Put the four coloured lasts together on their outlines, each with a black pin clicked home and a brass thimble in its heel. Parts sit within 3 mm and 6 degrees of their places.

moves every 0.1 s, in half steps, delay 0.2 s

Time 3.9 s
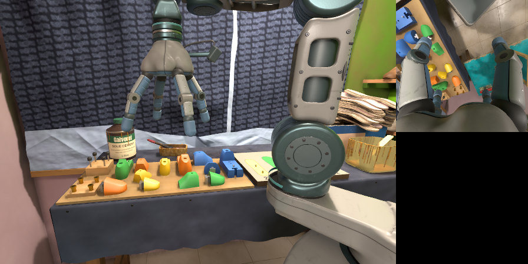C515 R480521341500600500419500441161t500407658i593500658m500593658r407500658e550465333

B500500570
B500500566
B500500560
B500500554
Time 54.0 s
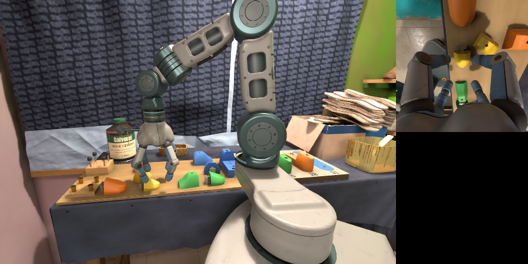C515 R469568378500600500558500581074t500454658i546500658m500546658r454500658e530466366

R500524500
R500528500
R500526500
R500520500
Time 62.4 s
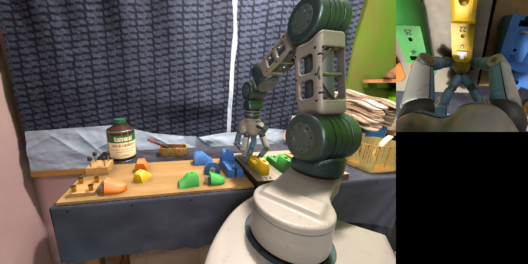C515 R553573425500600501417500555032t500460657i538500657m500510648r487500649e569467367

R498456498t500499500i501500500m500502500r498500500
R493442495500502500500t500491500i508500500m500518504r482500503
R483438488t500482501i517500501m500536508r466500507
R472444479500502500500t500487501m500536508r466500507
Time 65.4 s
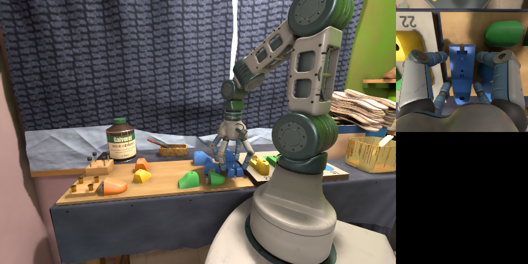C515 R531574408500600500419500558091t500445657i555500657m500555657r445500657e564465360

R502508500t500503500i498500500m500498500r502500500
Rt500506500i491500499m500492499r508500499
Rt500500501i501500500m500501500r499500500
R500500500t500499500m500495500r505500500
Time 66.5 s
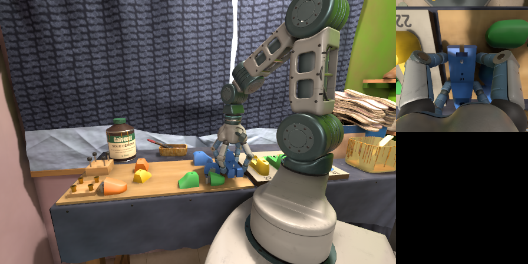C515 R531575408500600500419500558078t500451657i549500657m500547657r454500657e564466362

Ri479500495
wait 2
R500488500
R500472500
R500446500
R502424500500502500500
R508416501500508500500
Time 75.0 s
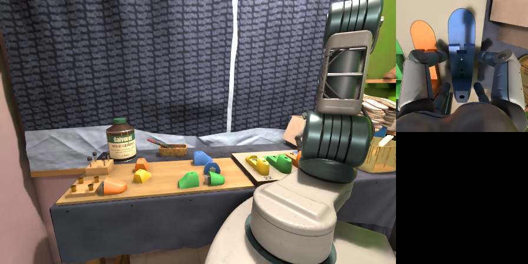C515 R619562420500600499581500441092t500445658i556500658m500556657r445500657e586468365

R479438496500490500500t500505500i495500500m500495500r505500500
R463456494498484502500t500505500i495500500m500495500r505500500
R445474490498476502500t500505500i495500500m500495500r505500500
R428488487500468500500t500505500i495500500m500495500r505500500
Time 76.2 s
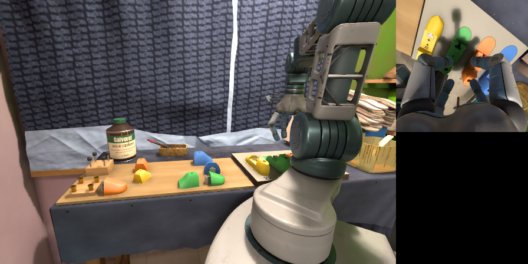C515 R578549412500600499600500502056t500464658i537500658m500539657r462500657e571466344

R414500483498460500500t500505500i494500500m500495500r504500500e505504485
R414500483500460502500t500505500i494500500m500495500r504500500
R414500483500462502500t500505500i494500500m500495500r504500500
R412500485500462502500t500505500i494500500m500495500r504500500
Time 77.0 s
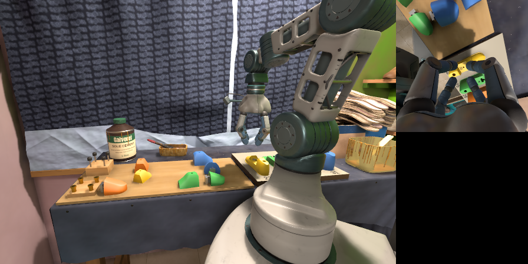C515 R542549405500600499583500556033t500476658i523500658m500527657r471500657e571468341

R414500485500462500500t500505500i494500500m500495500r504500500
R412500485500460502500t500505500i494500500m500495500r504500500
R414500483500460502500t500505500i494500500m500495500r504500500
R414500483498462502500t500506500i494500499m500495500r504500500
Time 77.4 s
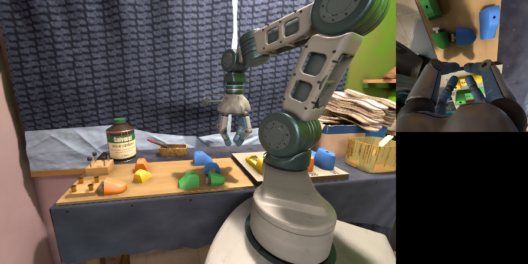C515 R526549402500600500566500575022t500481658i517500658m500522657r475500657e568468347

R414500483498462500500t500506500i494500499m500495500r504500500
R414498483500460500500t500506500i494500500m500495500r504500500
R414498483500460502500t500506500i495500500m500495500r499500500
R414500485500460502500t500506499i495500500m500495500
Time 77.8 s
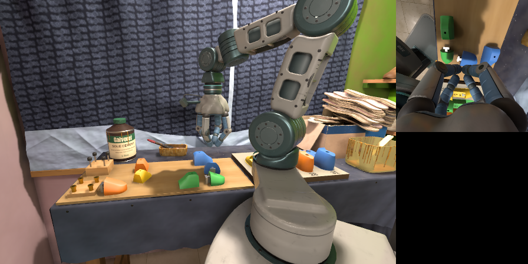C515 R505549398501600499539500592009t500488658i511500658m500516658r480500657e561467355

R412500485500460502500t500506499i495500499m500495500
R412500483500462502500m500494500
R414502483500462500500m500494499
R414502485500462500500m500493499
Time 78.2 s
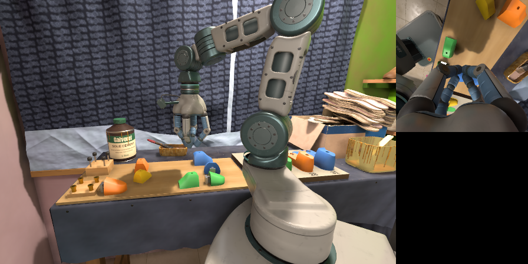C515 R487549395500600499511500599004t500489660i510500660m500512659r478500657e549466361

R414510485500460502500t500507497i491500496m500494497r504500499
R414522485500460502500t500507496i491500495m500494496r505500498
R416538485500462502500m500494496
R420554484500464500500r503500499
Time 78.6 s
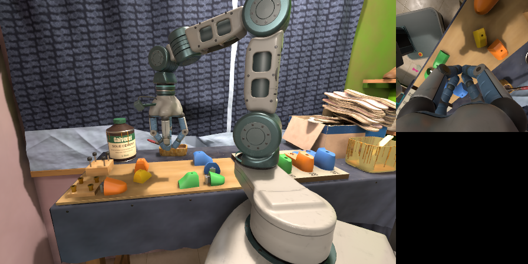C515 R471551392501600500486501599002t500490659i510500660m500511659r480500657e534465366

R430558485500468502500e428514520
R443554490500474502500t500506497i492500496
R461540494500482502500
R473526495500488502500t500505497m500495497
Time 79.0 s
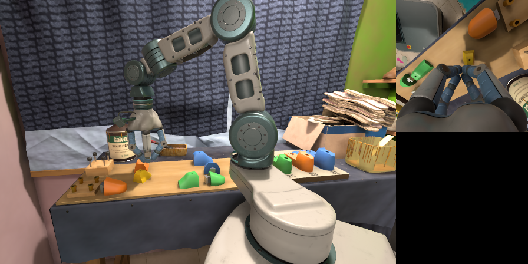C515 R455564389501600499462501592002t500490659i510500659m500511658r483500656e518468369

R488512497i493500496
hold
R500500500t500505497
R500500500
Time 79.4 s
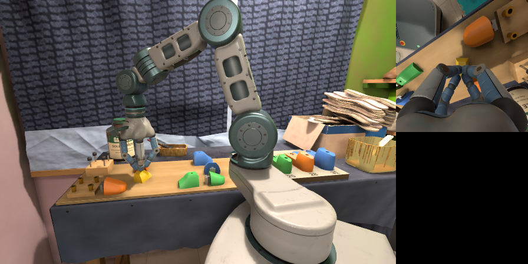C515 R452566388500600500458501591002t500490658i510500659m500511658r483500656e514469370

Rt500504497
Ri494500496
R500502500t500501499i499500499m500496500r501500502
R500504500
R500508500502500500500m500497499
R502510500r504500501
R502512500r505500500
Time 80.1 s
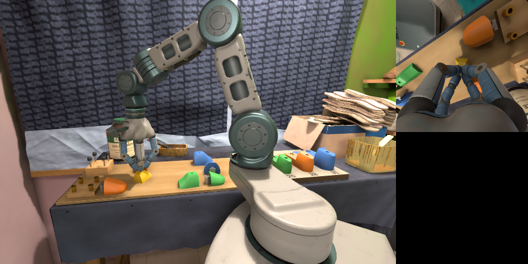C515 R452567388500600500458500591003t500489658i512500659m500510659r483500657e514469370

R506510501t500498499i502500499m500497499r505500500
R510510503i501500499r506500499
R514510503m500496499r506500499
R516508500t500498500i502500500m500499499r507500499
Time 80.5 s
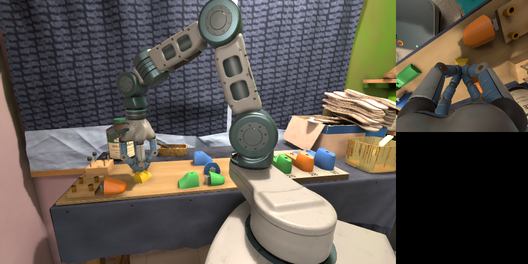C515 R453568388499600500458499591004t500488657i513500657m500511659r487500658e514469370

R514508501i501500500m500497498r503500498
R514508501t500503498i494500496m500489494r509500494
R514508503
R514506503i494500497r509500495
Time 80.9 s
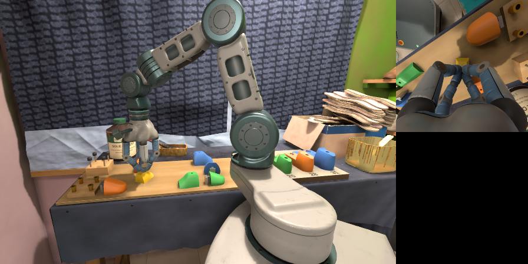C515 R455568389500600500458499591005t500487656i512500656m500511659r489500658e516469370

R516506500t500503499
R516506500i494500498
R516506500
R514506503
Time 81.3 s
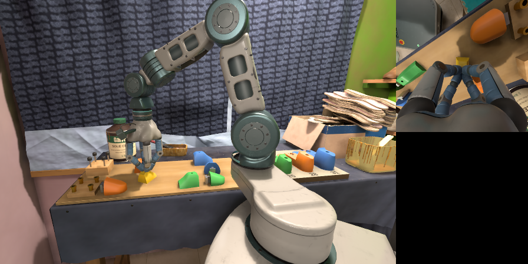C515 R458568389500600501458499591003t500488656i511500656m500510658r489500657e518468370

R514506503t500503499
R514506503
R516506500
R516506500
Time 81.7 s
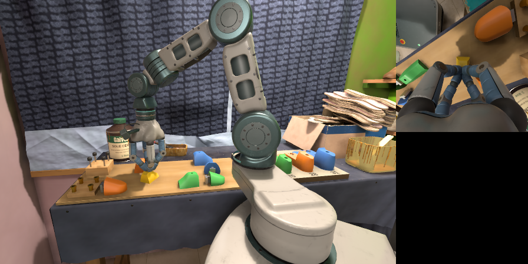C515 R460568389500600500458499591003t500489656i511500656m500510658r489500657e520468370

R514506501
R510502501
R506496501
R502492502
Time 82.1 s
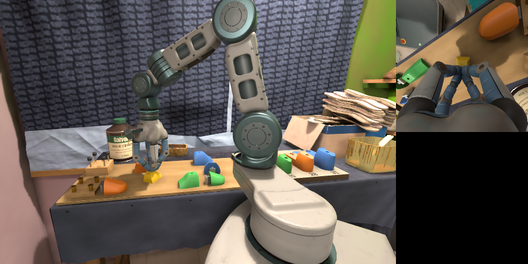C515 R463568389500600500458500591003t500489656i511500656m500510658r489500657e522467369

R500490500t500504498i493500496m500489494r510500495
R500492500t500505498i491500496m500487494r511500495
Ri490500495m500486493r512500494
Rt500506497i489500495m500485492r513500493
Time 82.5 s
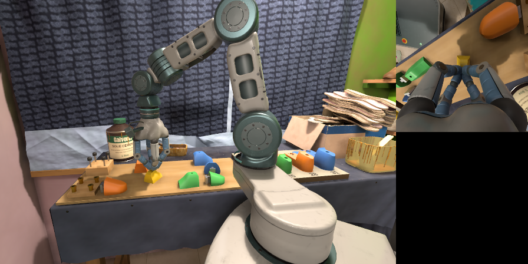C515 R463567389500600500458500591002t500489656i511500656m500510658r489500657e523467369

Rt500507497i488500494m500484491r514500492
Rt500507496i487500493m500483490r515500491
Rt500505497i490500494m500486491r513500492
R498500500500502502500t500493499i504500498m500502496r497500497
R496500500498504502500t500478501i521500501m500521499r479500500
R496500500498506500500t500478501i528500501m500528500r472500500
Rt500492502i511500502m500512501r488500501
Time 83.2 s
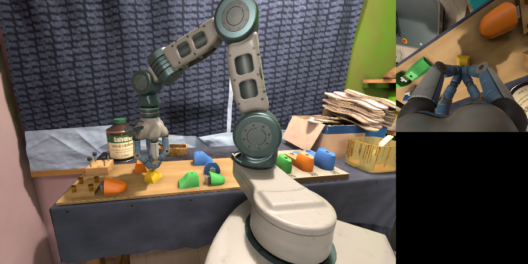C515 R462566390500600500459499591006t500486655i512500655m500511657r488500656e523467369

Rt500490501i513500501m500514501r487500501
Rt500491500i508500500m500509500r491500500
Rt500490500i509500500r491500500
hold
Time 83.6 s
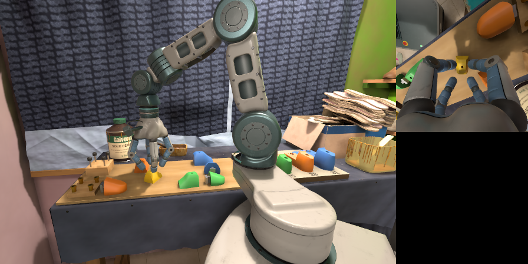C515 R462566390500600500461500592046t500468658i533500658m500532658r467500657e523467369

hold
hold
hold
R500504502
R498508502502502500500
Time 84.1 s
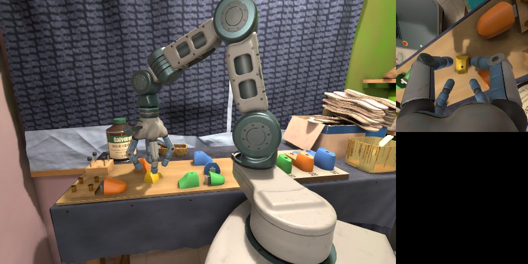C515 R462566390500600500461500592061t500460657i540500658m500540658r460500657e523467369

R500510502
R500512498
R500518500
R500526500
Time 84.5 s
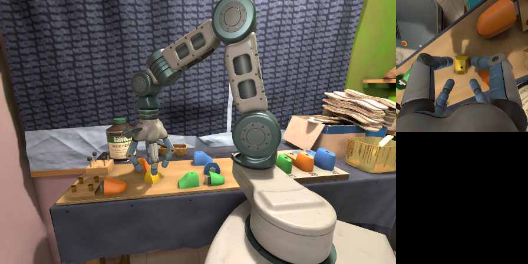C515 R462568390500600500462500592061t500460657i540500658m500540658r460500657e522467370

R500530500
R500526500
R500522500
R500516500i499500500m500499500
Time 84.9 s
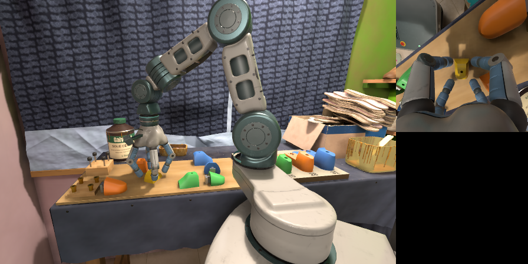C515 R462575390500600500462500592061t500460657i540500658m500540658r460500657e519468370

R500510500t500504499i494500499m500494499r505500499
R500506500t500502500i498500500m500498500r502500500
Rt500504499i494500498m500494498r506500499
Rt500500501i501500500m500501500r500500501
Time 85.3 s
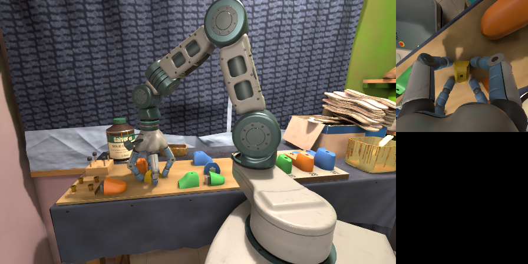C515 R462577390500600500462500592055t500463657i537500657m500537657r463500657e517469371

Rt500504500i496500500m500496500r504500500
Ri497500501r503500501
R500502500t500505500r504500500
Rt500499500i502500500m500499500r505500500
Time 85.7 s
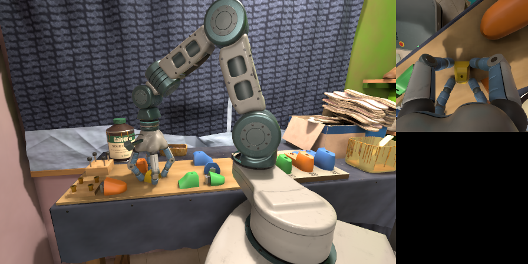C515 R462577390500600500462500592051t500465657i535500657m500534657r466500657e517469371

Rt500503499i495500498m500496499r504500498
Rt500507497i488500496m500489496r510500496
Rt500512496i481500494m500484494r515500494
Ri482500494m500484494r516500494
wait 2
R508488501500498500500
R521472504500496500500
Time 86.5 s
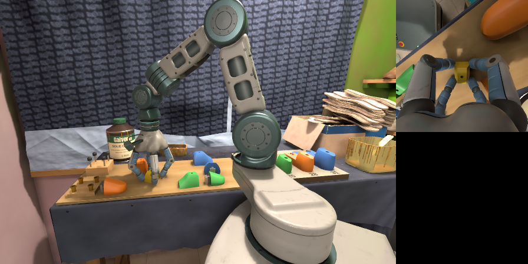C515 R462577390500600500462499592046t500467657i533500657m500532657r468500657e517469371

R539448508500494500500
R560432512500490500500
R578428516500488500500
R590434519500484500500
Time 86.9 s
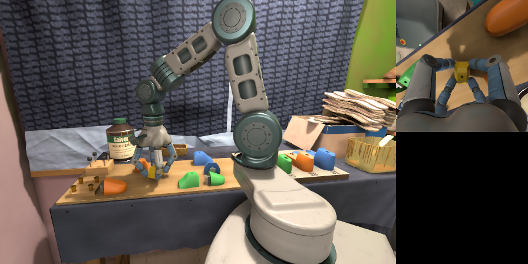C515 R468569391500600501459499591046t500467657i533500657m500532657r468500657e529466369

R599450520500482498500
R607462521500482498500
R611478523500482498500
R613490522500482498500
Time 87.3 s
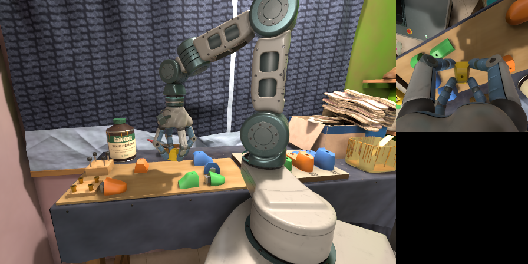C515 R490556395499600501447499585046t500467657i533500657m500532657r468500657e550465363

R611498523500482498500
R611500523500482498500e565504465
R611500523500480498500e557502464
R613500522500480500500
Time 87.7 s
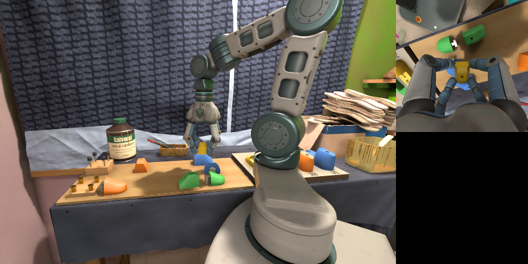C515 R513555400499600501436499577046t500467657i533500657m500532657r468500657e565466355

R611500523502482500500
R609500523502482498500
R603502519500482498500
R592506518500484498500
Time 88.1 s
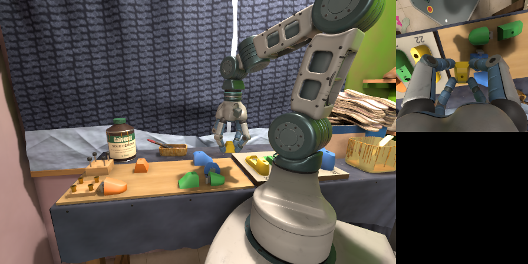C515 R537555405499600501426498567046t500467657i533500657m500532657r468500657e573467346

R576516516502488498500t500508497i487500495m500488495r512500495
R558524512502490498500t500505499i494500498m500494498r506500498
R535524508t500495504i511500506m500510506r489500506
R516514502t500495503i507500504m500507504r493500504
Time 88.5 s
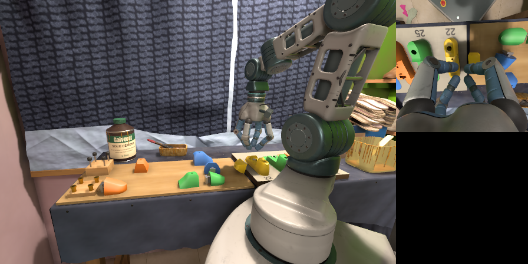C515 R553558408499600501420498559020t500478653i516500651m500517651r484500651e575466344

Rt500494503i511500505m500511505r489500505
hold
R500500500t500496501i507500502m500507502r493500502
R496494498500500498500t500491501i510500501m500510501r490500501
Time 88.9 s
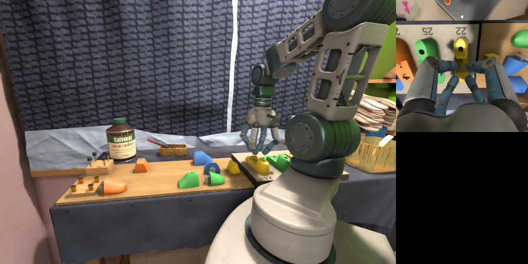C515 R555560408499600501419499559035t500472657i526500656m500526656r474500656e575466344

R488484497500498496500
R470478497499496488500t500495500
R453480495498494482500
R437488491497492476500
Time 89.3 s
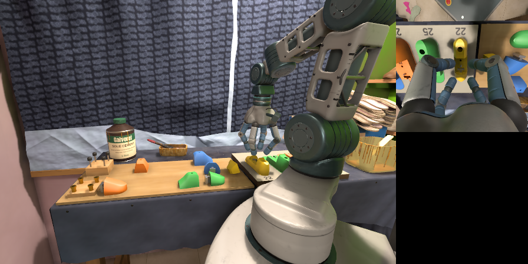C515 R553557408503600501418502558053t500464658i535500657m500535657r465500657e574466344

R424496488499492470500
R420500488499492468500
R425502490497492470500
R441510490496492476500
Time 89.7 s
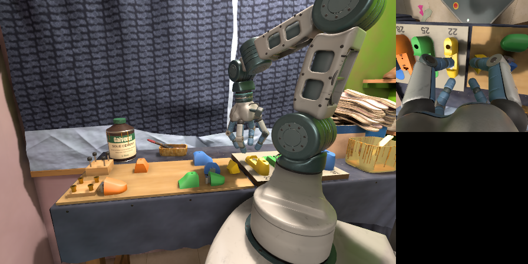C515 R541555406520598501417517554054t500464657i536500657m500536657r464500657e567466355

R455520493496494480500
R471530495499496488500
R484534498499498494500
R494530499
